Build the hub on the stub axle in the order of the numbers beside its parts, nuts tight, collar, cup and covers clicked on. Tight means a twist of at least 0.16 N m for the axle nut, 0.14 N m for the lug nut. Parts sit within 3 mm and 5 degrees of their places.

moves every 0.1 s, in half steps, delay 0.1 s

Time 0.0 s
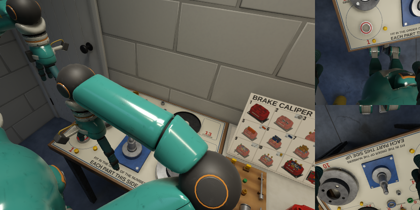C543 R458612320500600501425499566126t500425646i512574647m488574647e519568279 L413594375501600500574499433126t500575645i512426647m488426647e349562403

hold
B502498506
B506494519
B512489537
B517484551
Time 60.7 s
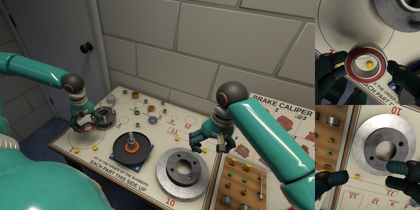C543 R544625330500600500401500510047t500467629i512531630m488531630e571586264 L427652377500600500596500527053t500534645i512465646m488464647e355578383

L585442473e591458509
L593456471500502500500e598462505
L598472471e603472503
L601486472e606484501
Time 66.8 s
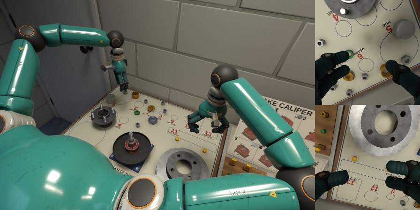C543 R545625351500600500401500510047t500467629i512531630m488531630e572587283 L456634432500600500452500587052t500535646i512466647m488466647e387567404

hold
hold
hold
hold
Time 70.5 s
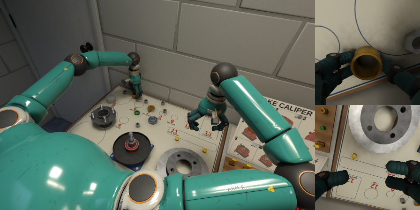C543 R546625353500600500401500510047t500467629i512531630m488531630e573587287 L470672462500600500441500580035t500526645i512474646m488474646e415598414

hold
L500496500t500470487m500526491
L499474494500502500500
L500448482500504500500
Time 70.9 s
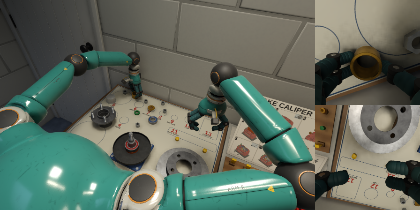C543 R546625353500600500401500510047t500467629i512531630m488531630e573587287 L470671462500600500441500581034t500525645i512474646m488474646e415598414

L503434453502510499500
L504430426500516500500e460422489
L503428410500518500500e461424486
L503432406500520500500e465434485
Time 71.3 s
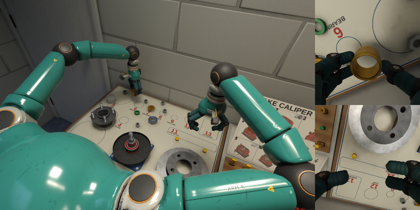C543 R546625353500600500401500510047t500467629i512531630m488531630e573587287 L471657450501600501448500586034t500525645i512474646m488474646e408585413

L504436403498520501500
L505436402498520501500
L504442401498520501500
L505446398498522501500
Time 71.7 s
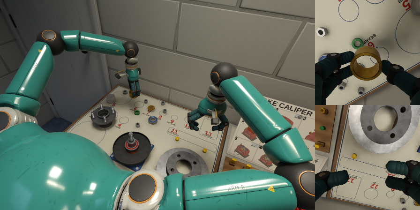C543 R546625353500600500401500510047t500467629i512531630m488531630e573586287 L472644432501600501460500592034t500525645i512474646m488474646e401572409

L505458393498524501500
L506470391500524500500
L505484389500524500500
L506494386498524501500e517472477
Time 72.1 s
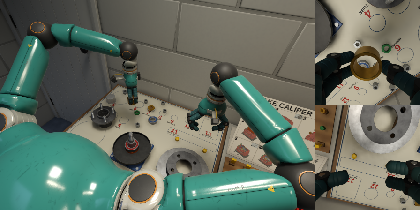C543 R546625353500600500401500510047t500467629i512531630m488531630e573586287 L474634405501600501479499598034t500525645i512474646m488474646e399563405

L506498386498524501500
L506500386499524503500e530488484
L506500386498524501500e537500492
L505500393498522501500
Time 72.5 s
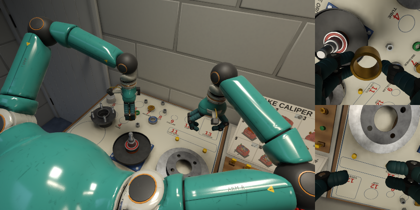C543 R546625353500600500401500510047t500467629i512531630m488531630e573587287 L475634379500600501498499600034t500525645i512474646m488474646e404558400

L503500415500518500500
L502500440500514500500e527500491
L502500470
L501500493
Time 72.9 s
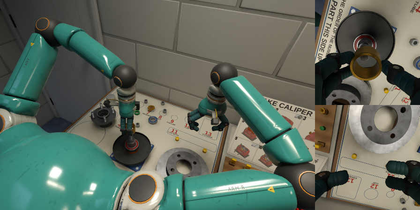C543 R546625353500600500401500510047t500467629i512531630m488531630e573587287 L476634362500600501511499599035t500525645i512474646m488474646e412557397

hold
hold
L505516502496500502500
L508536503493500504500
L505552502
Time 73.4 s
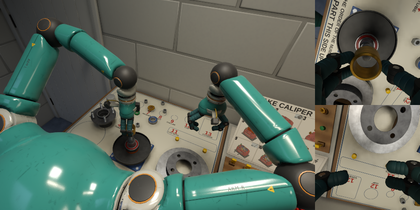C543 R546625353500600500401500510047t500467629i512531630m488531630e573587287 L476635362500600500511500599035t500525645i512474646m488474646e413559398

L500558500
L499552498
L499544498
L500538500
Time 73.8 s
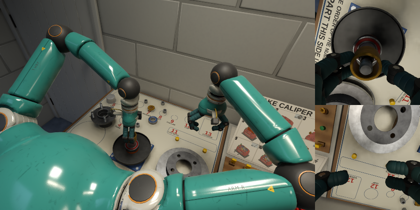C543 R546625353500600500401500510047t500467629i512531630m488531630e573587287 L477647362498600498511503599035t500525645i512474646m488474646e417564400

L500536500
L500532500
L502524499
L502514499
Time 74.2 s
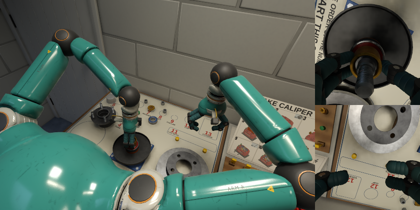C543 R546625353500600500401500510047t500467629i512531630m488531630e573587287 L477655362498600498511502599035t500525645i512474646m488474646e420568401

hold
L500512500498500501500
hold
hold
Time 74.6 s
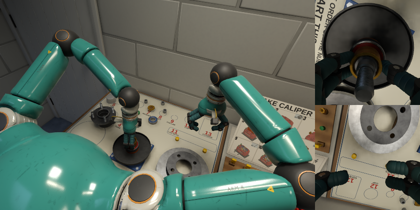C543 R545625353500600500401500510047t500467629i512531630m488531630e573587287 L477656362499600497511503599035t500525645i512474646m488474646e420568402

L502508499t500477492i500520494m500520494
L502504499500498500500t500492498i500507499m500507499
L502502499t500501500i500499500m500499500
Lt500502500i500498500m500498500
Lt500502500i500497500m500497500
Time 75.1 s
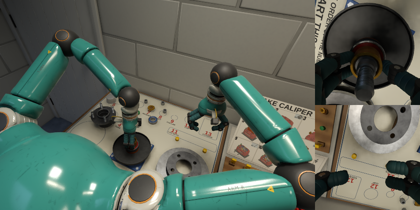C543 R546625353500600500401500510047t500467629i512531630m488531630e573587287 L477655362499600497510503599037t500527645i512473647m488473647e420568402

L500498500t500503500i500496500m500496500
L498480501t500507500i500493500m500494500
L498460501i500495500
L500438500m500496500
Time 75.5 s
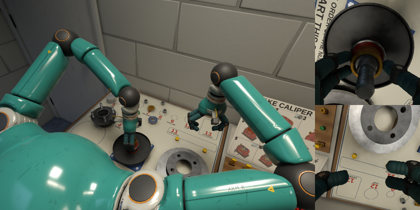C543 R546625353500600500401500510047t500467629i512531630m488531630e573587287 L477655362499600497510503599043t500530645i512469647m488470647e419568401

L501422502
L492420511498502501500
L481434524496504502500t500504501i500496500m500495500
L463462546494508501500t500513501i500487500m500487500e439496516
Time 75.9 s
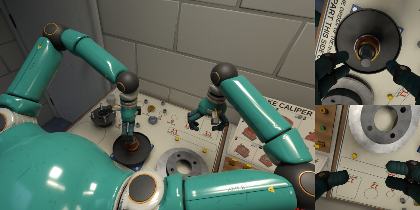C543 R546625353500600500401500510047t500467629i512531630m488531630e573587287 L477641362499600497510503599053t500535645i512466647m488466647e413562400

L448488565492512502500t500520500i500480500m500480500
L443500573492512502500t500522500i500478500m500478500
L443502573491512500500
L441502574492514502500
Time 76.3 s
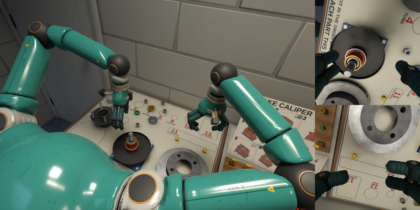C543 R546625353500600500401500510047t500467629i512531630m488531630e573586287 L466633376498600491518509598089t500554646i512448647m488448647e398564406

L441500574490514503500
L444500574490512503500
L444502574492512502500
L443508573493514504500e449522502
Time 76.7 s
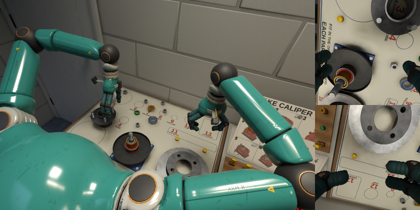C543 R546625353500600500401500510047t500467629i512531630m488531630e573586287 L453634392496599484527517595104t500561646i512440647m488440647e381572410

L446518569493514504500e460520501
L454536558493510504500
L461550547495508503500
L476548533496506502500
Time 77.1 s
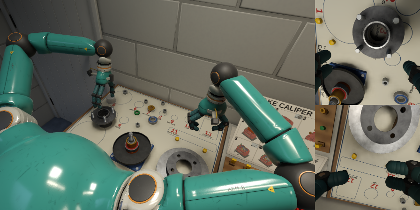C543 R546625353500600500401500510047t500467629i512531630m488531630e573586287 L441638407492597479535523591104t500561646i512440647m488440647e371577410

L487536518500504500500
L495518507
hold
hold
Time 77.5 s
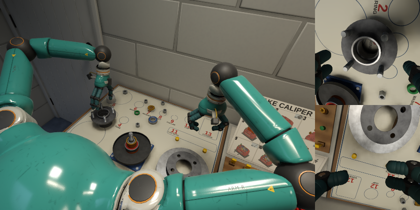C543 R546625353500600500401500510047t500467629i512531630m488531630e573587287 L437646412491597477538524589105t500561646i512440647m488440647e369581411

hold
hold
L500524496
L500546496
L499554498
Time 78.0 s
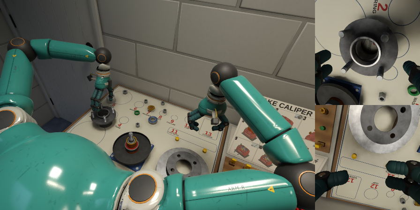C543 R546625353500600500401500510047t500467629i512531630m488531630e573586287 L437650411490597478538524589105t500561646i512440647m488440647e369582412

L499554498
L499550498
L500540500t500495500i500503500m500504500e509508504
L500524500i500504500e505502502
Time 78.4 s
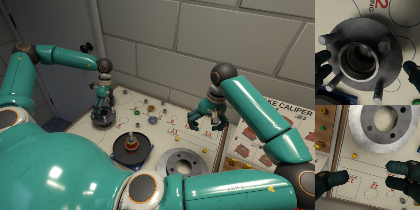C543 R546625353500600500401500510047t500467629i512531630m488531630e573587287 L437660411490597478538524589105t500561646i512440647m488440647e370587413

L502508499t500495500i500504500m500504500
L500502500i500504500m500504500
Li500504500m500505500
Lt500498500i500504500
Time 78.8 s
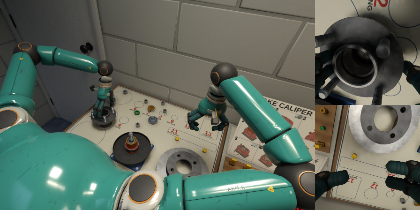C543 R546625353500600500401500510047t500467629i512531630m488531630e573587287 L437663411490597478538524589095t500556646i512444647m488444647e371587414

Lt500498500i500504500m500505500
Lt500497500i500505500m500500499
Lt500492500i500507500m500507500
Lt500472498i500521499m500522499
Lt500454491i500535496m500536496
Lt500451489i500539495m500540495
Lt500449487i500542493m500542493
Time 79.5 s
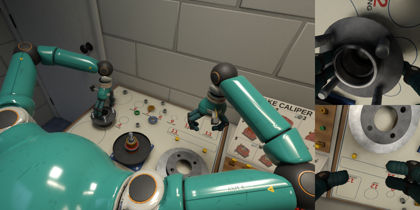C543 R546625353500600500401500510047t500467629i512531630m488531630e573587287 L437663411490597478538524589086t500552645i512449646m488449646e371587414

R502500499 L501494497
R516500492500506500500 L502472495
R533500485500510500500 L508442489
R537500481500510500500 L526408477500500500500
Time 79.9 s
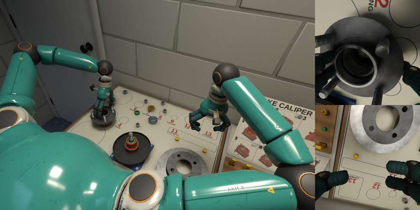C543 R548625353500600500401500513047t500467629i512531630m488531630e573587286 L437661411490597478538524589086t500553645i512449647m488450647e371587414

R534500482500510500500 L542380464
R521502489 L551378455
L552386453498502501500e548450488
L554400447e556450486
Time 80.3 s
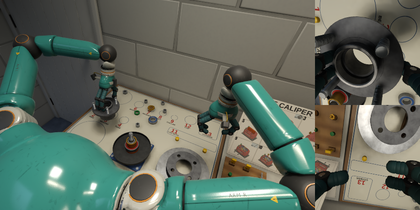C543 R554625350500600500402500519047t500467629i512531630m488531630e572587281 L446638402490597478538524589086t500553645i512449647m488450647e376579412

L560406442498502501500e561452484
L569426433e572460483
L577446423498502501500e582466480
L581466422e590472478
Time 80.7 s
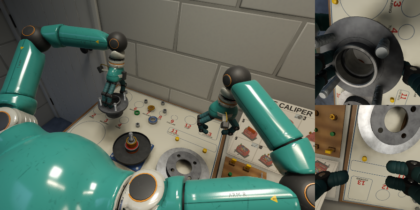C543 R554625350500600500402500518047t500467629i512531630m488531630e572587281 L460622389490597478540524588086t500553645i512449647m488450647e390569408

L584480418500502500500e593480474
L584490418e594486469
L579492423497502499500e590490464
L565490439497502499500e571492467
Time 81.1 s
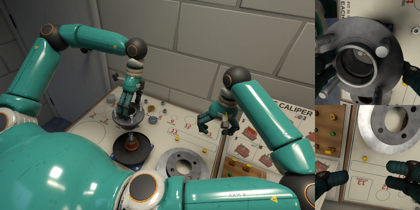C543 R554625350500600500402500518047t500467629i512531630m488531630e572587281 L479620370489597479541524588086t500553645i512449647m488450647e410564403

L543490457e550494474
L521490480e523498488
Le505500497
hold
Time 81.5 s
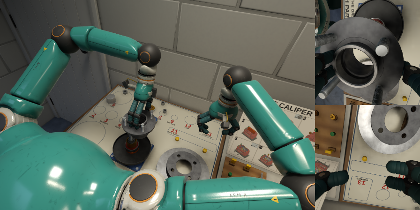C543 R554625350500600500402500518047t500467629i512531630m488531630e572587281 L487620362489597479542524588086t500553645i512449647m488450647e422563397

hold
hold
hold
R499498498 L499490498496500502500
hold
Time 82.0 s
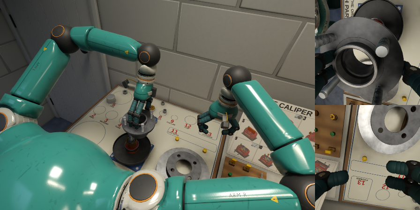C543 R554625350500600500402500518047t500467629i512531630m488531630e572587281 L487620363490597479542524588086t500553645i512449647m488450647e422563397

hold
hold
B499502500
B499509500
L496488500 B498516500
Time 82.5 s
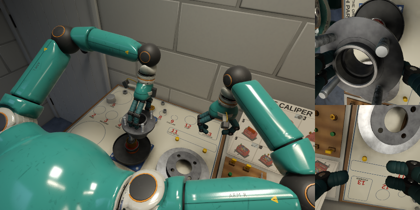C543 R554625350500600500402500518047t500467629i512531630m488531630e572587280 L487620362489597478542525587086t500553645i512449647m488450647e422564397

B498520500
B498519500
B499512500
L505490497
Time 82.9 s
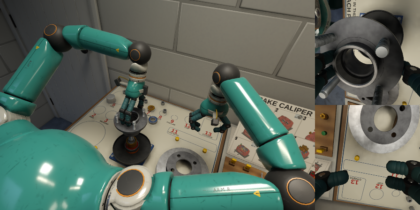C543 R546625353500600500402500518047t500467629i512531630m488531630e565587283 L479620365489597478542525587086t500553645i512449647m488450647e414563400

hold
hold
hold
hold
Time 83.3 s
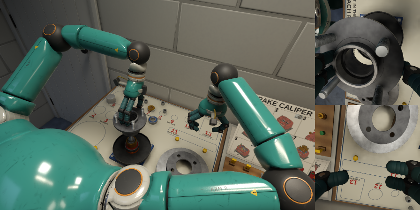C543 R546625353500600500402500518047t500467629i512531630m488531630e564587283 L479620365489597478542525587086t500553645i512449647m488450647e414563400

hold
hold
L502510499498502501500
L502530499
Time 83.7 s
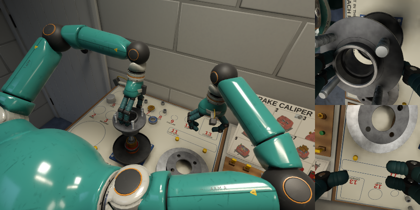C543 R545625353500600500402500518047t500467629i512531630m488531630e564587283 L479620365489597478542525587086t500553645i512449647m488450647e413563400

L500544500
L501546502
L500550500
L500550500
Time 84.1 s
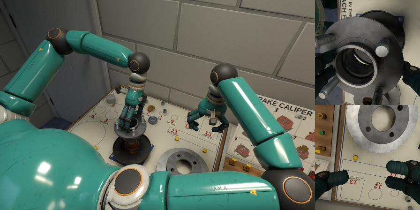C543 R545625353500600500402500518047t500467629i512531630m488531630e564587283 L479631365489597478543525587086t500553645i512449647m488450647e415568403

L499542498
L498534501
L500530500
L500528500
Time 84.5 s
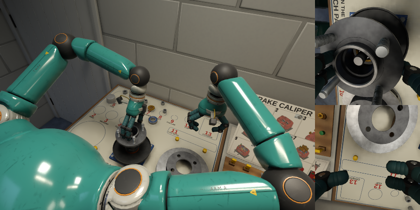C543 R545625353500600500402500518047t500467629i512531630m488531630e564587283 L479642365489597478542525587086t500553645i512449647m488450647e417573405

L500524500
L500522500
L500518500
L500512500
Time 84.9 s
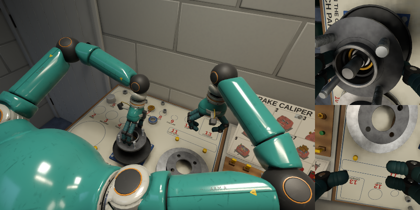C543 R545625353500600500402500518047t500467629i512531630m488531630e564587283 L479651365489597478543525587086t500553645i512449647m488450647e418577406

L500502500
hold
hold
L499504498500500500500t500460493i500532496m500532496
L499500498500498500500t500486500i500511500m500511500
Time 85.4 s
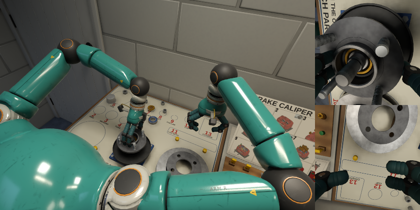C543 R545625353500600500402500518047t500467629i512531630m488531630e564587283 L479653365489597478543525587086t500552645i512449647m488450647e418579407

L499498498t500501500i500499500m500499500
Lt500502500i500498500m500498500
Lt500502500i500497500m500497500
L500498500t500503500i500496500m500496500
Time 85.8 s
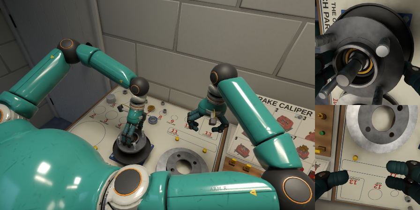C543 R545625353500600500402500518047t500467629i512531630m488531630e564587283 L479653365489597477542525587091t500555645i512447647m488448647e418578407

Lt500508500i500491500m500491500
L500494500i500494500m500494500
L500472500t500504500i500497500
L500442500t500499500
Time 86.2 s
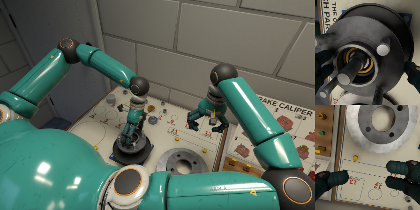C543 R545625353500600500402500518047t500467629i512531630m488531630e564587283 L479652365489597477542525587105t500562645i512440647m488441647e418578406

L502412504502500499500e486452482
L506398512t500492500i500504500m500504500
L521420545507500496500t500487501i500512500m500512500
L538452582512500496500m500512500
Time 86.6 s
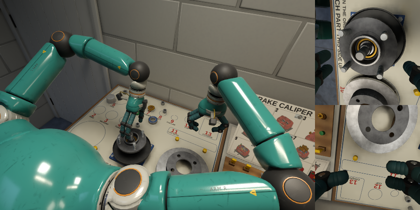C543 R545625352500600500402500518047t500467629i512531630m488531630e564587283 L479635366490597478542524588102t500560645i512441647m488441647e415570403

L548480601515502494500t500492500i500512500m500512500
L550498605514502493500i500512500m500512500
L547516604514500493500t500497500i500510500m500505500
L546534598516500492500t500495500i500505500m500505500
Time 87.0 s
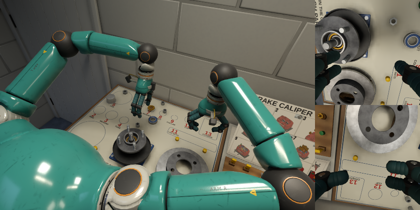C543 R545625353500600500402500518047t500467629i512531630m488531630e564587284 L489628387494599488543514589076t500548646i512455647m488455647e418570402

L540562585514502493500t500492500i500503500m500503500
L533588567511502494500t500498500i500504500m500505500
L522606547507500496500t500482497i500517497m500518497
L514608531505500497500t500497500i500503500m500503500e515550510
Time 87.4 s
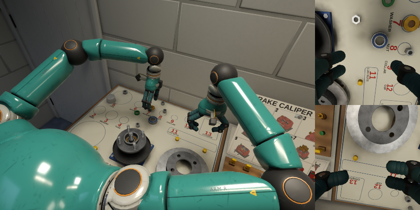C543 R545625353500600500402500518047t500467629i512531630m488531630e564587283 L497641406498600497544504590065t500542646i512461647m488461647e424579403

L508588520505500497500i500497500m500497500e513538507
L507562514
L504530507
L501510502
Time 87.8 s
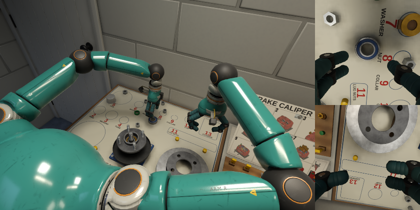C543 R545625353500600500402500518047t500467629i512531630m488531630e564587283 L500660411499600500544500590058t500538646i512464646m488464646e427589405

Lt500501500
Li500499500
hold
L500500500
hold
L501500502
hold
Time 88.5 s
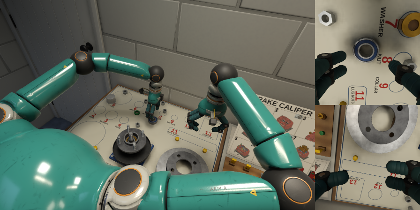C543 R545625353500600500402500518047t500467629i512531630m488531630e564587283 L500662412500600500544500590061t500539646i512462646m488462646e427590405

hold
hold
L496528497
L492554497
L493560499
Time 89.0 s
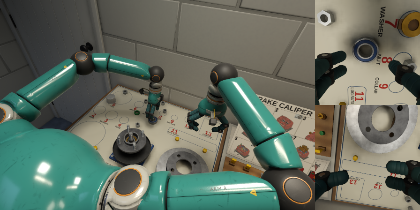C543 R545625352500600500402500518047t500467629i512531630m488531630e564587283 L500664412500600500544500590061t500539646i512462646m488462646e427591405

L497548499t500496500i500504500m500504500
L500530500t500495500i500505500m500505500
L500512500t500495500
Lt500495500i500505500m500505500
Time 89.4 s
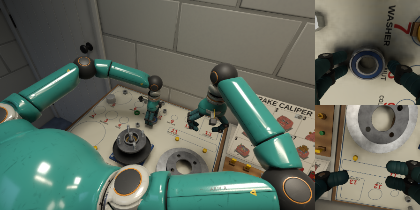C543 R545625353500600500402500518047t500467629i512531630m488531630e564587283 L499675412500600500544500590056t500537646i512464646m488464646e427596407

Lt500495500i500505500m500505500
Lt500495500
Lt500499500i500505500m500505500
Lt500496499i500502500m500502500
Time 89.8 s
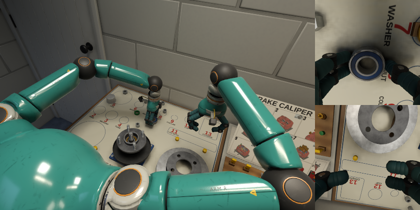C543 R545625353500600500402500518047t500467629i512531630m488531630e564587283 L499675411500600500544500590047t500533646i512469647m488469646e427596407

Lt500487497i500508499m500508499
Lt500479494i500514497m500514497
Lt500477493i500517496m500516496
Lt500478493i500518495m500518495
Li500519495
L500496500
L499474498
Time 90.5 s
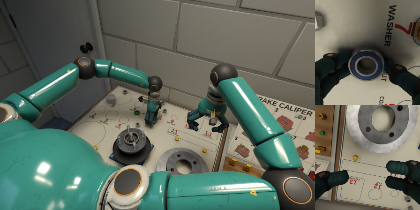C543 R545625353500600500402500518047t500467629i512531630m488531630e564587283 L499675411500600500544500590043t500530645i512470646m488470646e427596407

L499444494
L492416480
L484398465
L479394455
